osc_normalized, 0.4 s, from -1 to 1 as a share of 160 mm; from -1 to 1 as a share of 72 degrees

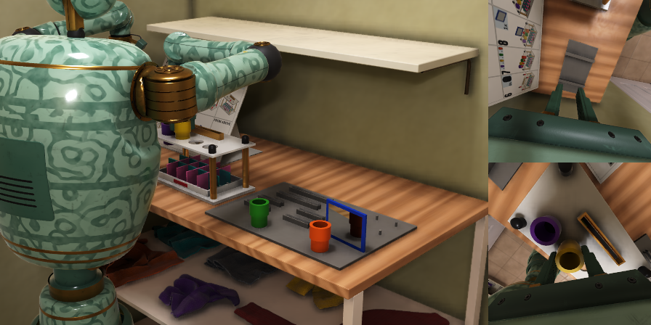R 449 -15 173, 0 0 -100, 66 -76 0, 45. L 589 288 227, -1 0 -100, -95 32 1, 27. Base. Camera -1055 -1008 685, 83 44 -33, 47 -88 -1

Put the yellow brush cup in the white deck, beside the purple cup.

[-0.002, -0.006, -0.060, 0.000, 0.000, 0.000, 0.37, 0.000, 0.000, 0.000, 0.000, 0.000, 0.000, 0.52, 0.000, 0.000, 0.000]
